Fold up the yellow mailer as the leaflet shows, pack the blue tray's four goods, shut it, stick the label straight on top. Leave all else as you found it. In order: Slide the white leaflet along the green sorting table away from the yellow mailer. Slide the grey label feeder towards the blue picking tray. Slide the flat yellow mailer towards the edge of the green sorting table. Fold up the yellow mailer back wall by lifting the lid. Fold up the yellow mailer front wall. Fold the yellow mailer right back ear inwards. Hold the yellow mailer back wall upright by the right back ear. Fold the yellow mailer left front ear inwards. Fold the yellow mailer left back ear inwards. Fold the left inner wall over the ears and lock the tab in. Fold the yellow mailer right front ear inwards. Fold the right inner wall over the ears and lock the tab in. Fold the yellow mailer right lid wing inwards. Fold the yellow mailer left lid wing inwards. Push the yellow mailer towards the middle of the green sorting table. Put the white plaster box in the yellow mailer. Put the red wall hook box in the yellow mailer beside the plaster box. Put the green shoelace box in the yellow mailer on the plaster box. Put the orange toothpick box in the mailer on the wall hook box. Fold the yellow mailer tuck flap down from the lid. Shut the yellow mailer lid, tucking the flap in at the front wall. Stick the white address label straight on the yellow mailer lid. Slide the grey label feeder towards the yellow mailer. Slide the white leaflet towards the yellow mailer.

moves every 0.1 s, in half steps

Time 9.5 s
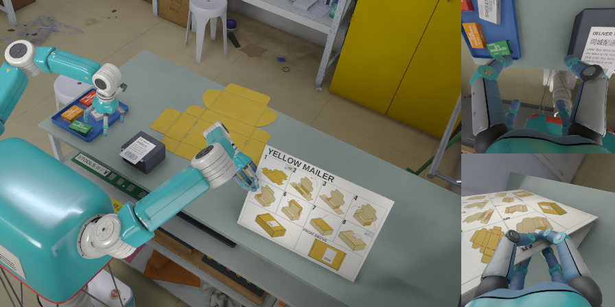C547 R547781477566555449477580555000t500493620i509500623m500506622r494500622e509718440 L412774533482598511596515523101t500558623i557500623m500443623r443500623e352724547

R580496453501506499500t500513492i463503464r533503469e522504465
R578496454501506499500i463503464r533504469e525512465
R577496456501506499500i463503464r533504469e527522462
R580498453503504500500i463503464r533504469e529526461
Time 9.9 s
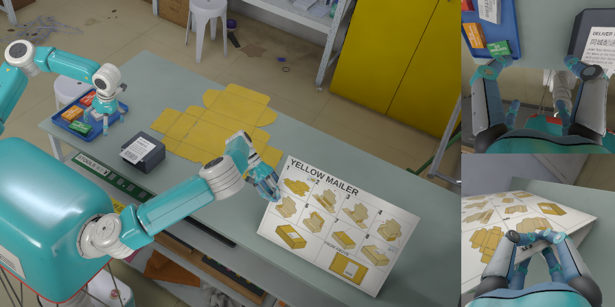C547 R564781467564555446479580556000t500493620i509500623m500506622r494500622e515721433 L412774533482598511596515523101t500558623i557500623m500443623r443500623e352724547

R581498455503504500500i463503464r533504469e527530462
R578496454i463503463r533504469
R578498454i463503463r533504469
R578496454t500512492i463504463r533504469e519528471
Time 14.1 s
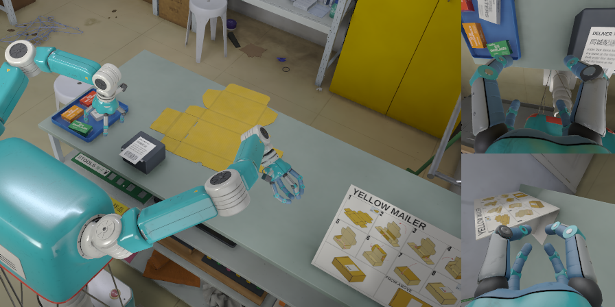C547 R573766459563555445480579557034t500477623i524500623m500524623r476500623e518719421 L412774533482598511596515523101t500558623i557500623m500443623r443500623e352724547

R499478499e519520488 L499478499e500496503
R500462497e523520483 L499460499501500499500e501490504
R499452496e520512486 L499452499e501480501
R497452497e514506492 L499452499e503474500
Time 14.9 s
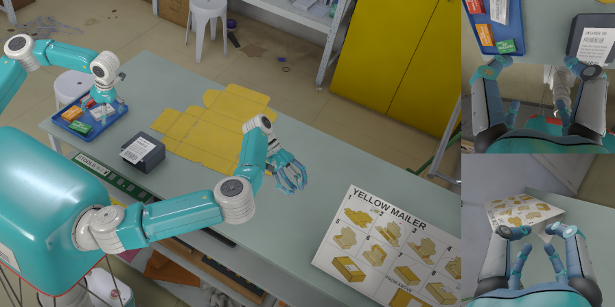C547 R573755459562555445480579558034t500477623i524500623m500524623r476500623e523722417 L412762533482598510596515523101t500558623i557500623m500443623r443500623e352719548

hold
hold
hold
Rt500503500i500500501m500500501r501500501
Rt500516500i497500503m500498504r505500502
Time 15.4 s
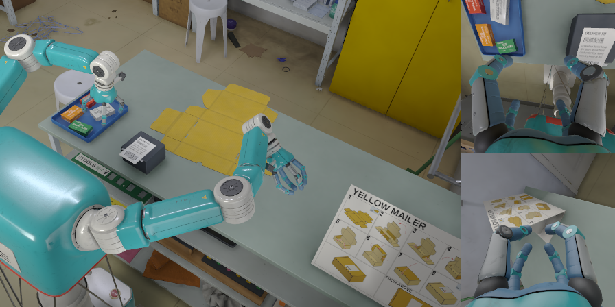C547 R573755459563555445480579558032t500479623i524500623m500524624r476500624e523722418 L412762533482598511596515523101t500558623i557500623m500443623r443500623e352719548

Rt500532496i496500506m500496506r502500506
Rt500541488i496500506m500496506r501500507
Ri495500504m500494503r505500504
Rt500517490m500495501r505500501
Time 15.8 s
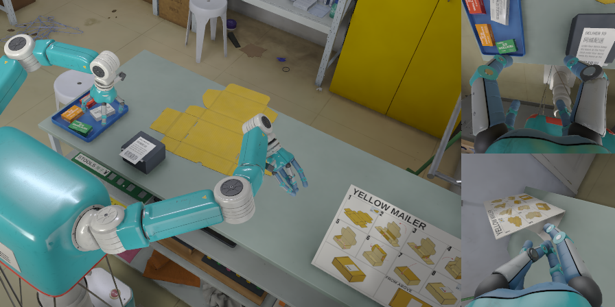C547 R573754459563555445480579558000t500517615i521500630m500522631r478500631e523722418 L412762533482598511596515523101t500558623i557500623m500443623r443500623e352719548

hold
Rt500503497r503500500
Rt500503497
Rt500504497r501500500
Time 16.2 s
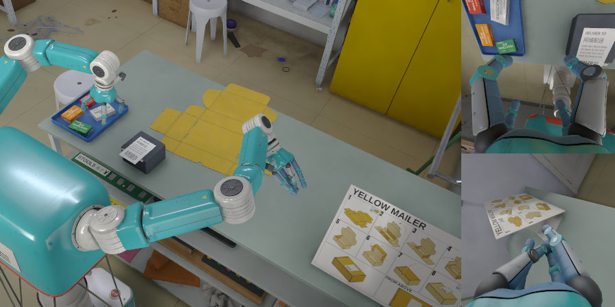C547 R573754459563555445480579558000t500517615i518500630m500523631r482500631e523722418 L412762533482598511596515523101t500558623i557500623m500443623r443500623e352719548

R501498504503498497500
R505498514504494493500m500495499
R507500524509490489500t500505496
R509502535514486483500t500505495
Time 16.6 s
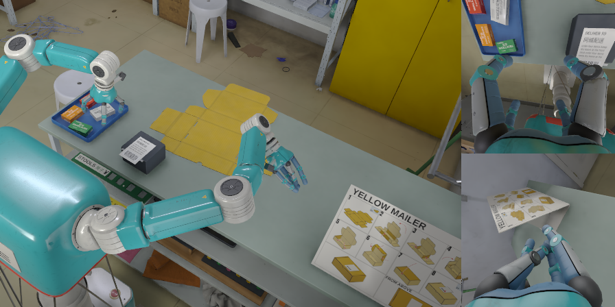C547 R574755463569554451482578560000t500518615i518500630m500523631r482500631e523722418 L412762533482598511596515523101t500558623i557500623m500443623r443500623e352719548

R512502547520482480500
R512500561523476478500t500504496m500495500
R509498572527472476500t500504495
R503496586533468474500m500495500
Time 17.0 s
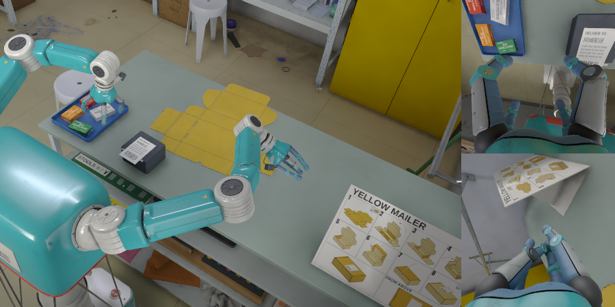C547 R577755478584548475483568571000t500517615i518500630m500524632r482500631e523724420 L412762533482598511596515523101t500558623i557500623m500443623r443500623e352719548

R494494600537462475500m500497500
R481490610541454477500t500505495
R466486620544448479500t500506495
R446484628547442482500t500505495
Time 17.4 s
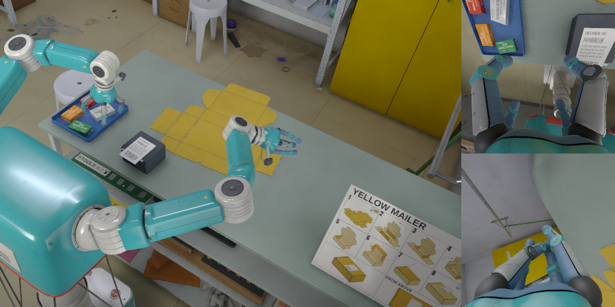C547 R574753500593536512469551580000t500516615i518500630m500525632r482500631e523727422 L412762533482598511596515523101t500558623i557500623m500443623r443500623e352719548

R422482632548436487500t500506495m500498499
R396478631547430491500t500505495e500518511
R372476624544426496500t500506495e498514513
R348476611540420501500t500505495m500498499e500520511
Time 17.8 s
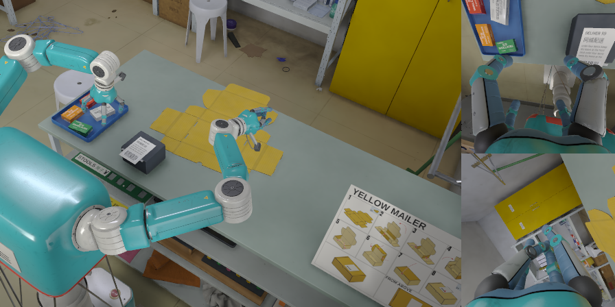C547 R548748533569514571429526565000t500515616i518500630m500524632r482500631e523731424 L412762533482598511596515523101t500558623i557500623m500443623r443500623e352719548

R332470591534416501500t500506495m500498499e501522507
R322464564527414493500t500505496m500498499e503520500
R321460537520414483500t500506495m500499499e504516496 L499498499
R330458512515416472500t500505496m500499498e504514493 Le500500500
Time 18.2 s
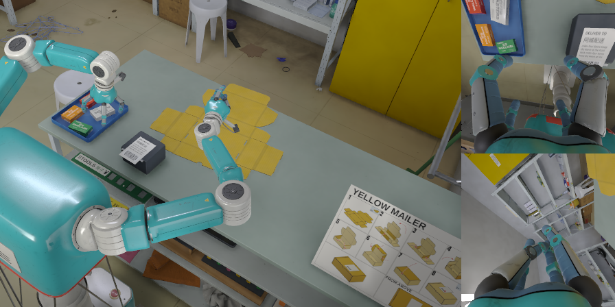C547 R509741547514496599404525515000t500515616i518500630m500524632r482500631e523735425 L412762533482598511596515523101t500558623i557500623m500443623r443500623e352719548

R342464489512422461500t500505495e504510490 Le500496500
R355480468506428452500t500504496m500500498
R371500456501434446500t500503497m500497498
R390520447497442442500m500498499
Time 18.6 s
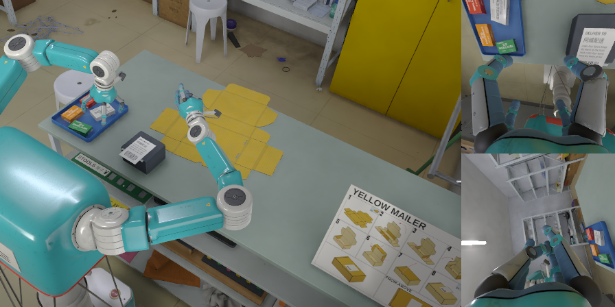C547 R478739540462498593423557470000t500519613i518500630m500523630r482500631e524737423 L412762533482598511596515523101t500558623i557500623m500443623r443500623e352719548

R410536442494450439500e504506487 Le500500500
R434548441491456436500t500502499m500498499e503508489
R461562446487466435500e503510489 Le500500500
R482564450487472435500e502508493
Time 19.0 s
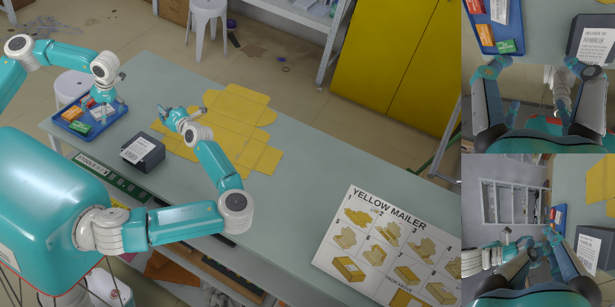C547 R465752528443528577468579448000t500520613i518500630m500523629r482500631e525738420 L412762533482598511596515523101t500558623i557500623m500443623r443500623e352719548

R503564455485480436500e503508489
R520558461487488438500t500501500m500497499e503506489
R539550468487496440500e503504489
R548542472488500445500e502506493
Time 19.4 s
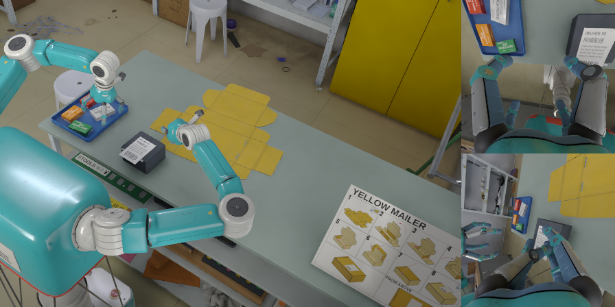C547 R472765520458559569508578439000t500520613i518500630m500523629r482500631e525739418 L412762533482598511596515523101t500558623i557500623m500443623r443500623e352719548

R554530478491506448500e502506493
R557522481492508452500e502502493
R555512485494510459500e502496493
R553506485495512463500e500502497
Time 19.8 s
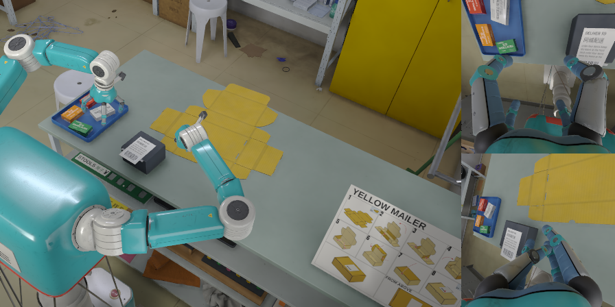C547 R485770516485572567529568433000t500520613i518500630m500523629r482500631e525740416 L412762533482598511596515523101t500558623i557500623m500443623r443500623e352719548

R547500488498512469500e500504497
R540498489498510475500e500500497
R533496491497508480500e501504496
R524494493500508486500
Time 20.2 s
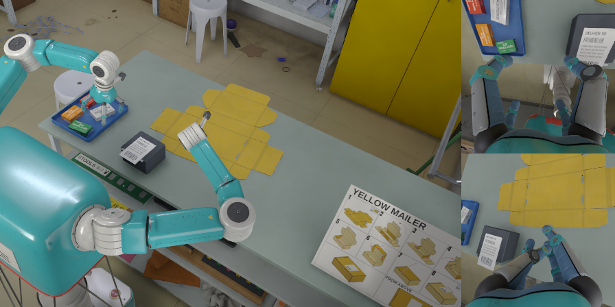C547 R493770514503575567535562430000t500520613i518500630m500523629r482500631e526740415 L412762533482598511596515523101t500558623i557500623m500443623r443500623e352719548

R514496495500506492500
hold
hold
hold
hold
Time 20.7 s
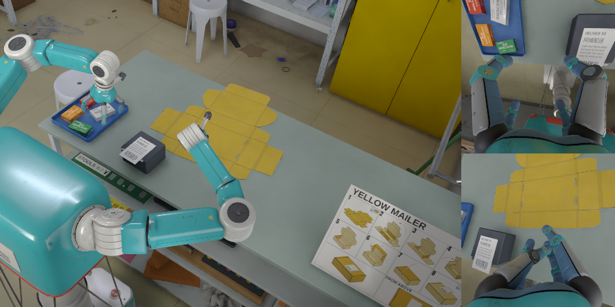C547 R495770514506574567536561429000t500520613i518500630m500523629r482500631e526740415 L412762533482598511596515523101t500558623i557500623m500443623r443500623e352719548

B497500496
B489500487
B477500473
R497494491 L497494491 B466500459
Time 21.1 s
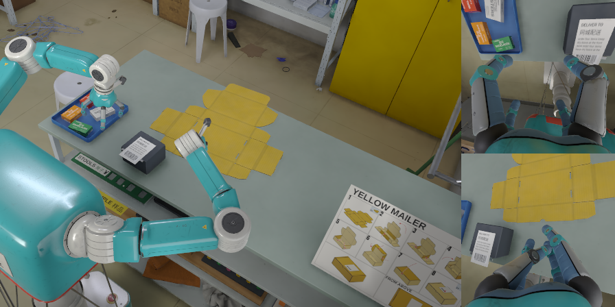C547 R494770504509574566532561428000t500520613i518500630m500523629r482500631e522740406 L412762527482598511597515519101t500558623i557500623m500443623r443500623e353719545

R499494493 B457500446
R501496496 L500498497 B449500434
L501498499 B442500423
B438499414
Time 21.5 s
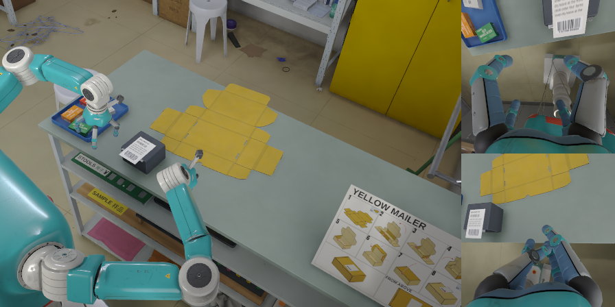C547 R490770468519574564521561424000t500520613i518500630m500523629r482500631e504740370 L412762504484598514599515504101t500558623i557500623m500443623r443500623e356719532

R497496497 B436499406
L501498499 B437498400
R501498499 B440497400
B444496405
